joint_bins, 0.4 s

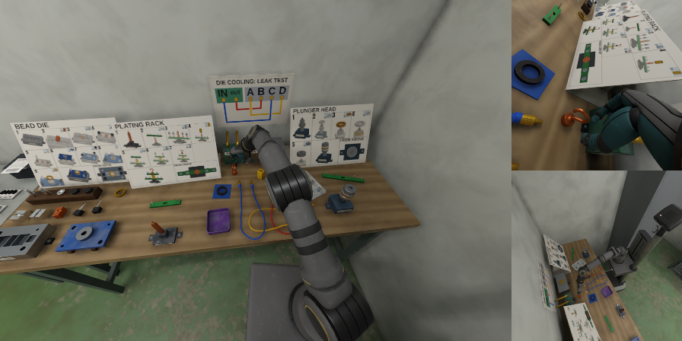R joints -33 48 -21 65 53 48 -82, 593 278 96, 16 -6 -99, 31 95 -1, 11, tips 13 22 104, 13 54 105, 5 36 62. Torso joints 539. Base. Head 3 47. Camera 19 165 661, 68 4 -74, 6 -100 0

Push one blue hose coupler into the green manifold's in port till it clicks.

128 142 130 102 123 138 134 40 128 127 129 128 131 128 128 128 129 128 128 128 128 128 128
